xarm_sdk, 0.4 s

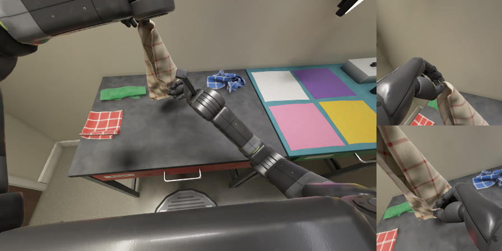R 488 24 1020, 34 73 -60, 91 -40 4, 0, tips 15 40 125, 22 52 126, 4 47 126, -12 47 122, -28 49 109. L 543 78 1243, 57 0 -82, -65 -60 -46, 0, tips 14 -42 123, 21 -57 125, 4 -57 125, -13 -52 122, -28 -53 110. Base. Head -5 56. Camera 71 -7 1411, 54 -5 -84, -9 -100 0
right.set_servo_cartesian([487.9, 23.9, 1019.9, 176.6, -53.3, 68.9])
right.set_gripper_position(0)
right.move_thumb(15.1, 40.2, 125.2)
right.move_index(21.6, 51.7, 125.9)
right.move_middle(3.9, 47.4, 125.7)
right.move_ring(-12.4, 46.6, 121.6)
right.move_little(-27.7, 49.1, 109.4)
left.set_servo_cartesian([543.4, 78.0, 1243.0, -150.8, -20.4, -58.3])
left.set_gripper_position(2)
left.move_thumb(14.2, -41.6, 122.7)
left.move_index(20.7, -57.1, 125.1)
left.move_middle(4.0, -56.6, 125.1)
left.move_ring(-12.7, -51.5, 121.9)
left.move_little(-27.9, -53.4, 109.6)
base.move(0.0, 0.0, 0.0)
head.move(-5.0, 55.9)

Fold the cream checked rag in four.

right.set_servo_cartesian([500.4, -22.0, 1077.5, 168.0, -47.2, 79.7])
right.set_gripper_position(2)
right.move_thumb(16.9, 57.8, 118.8)
right.move_index(19.7, 41.9, 122.3)
right.move_middle(4.5, 42.2, 122.8)
right.move_ring(-12.4, 46.5, 121.6)
right.move_little(-28.0, 48.7, 109.3)
left.set_servo_cartesian([544.0, 140.6, 1227.2, -154.2, -23.7, -65.7])
left.set_gripper_position(0)
left.move_thumb(15.8, -49.6, 119.7)
left.move_index(20.3, -50.5, 122.8)
left.move_middle(4.2, -52.8, 123.3)
left.move_little(-27.8, -53.4, 109.6)
base.move(0.0, -0.2, 0.0)
head.move(-4.8, 55.9)
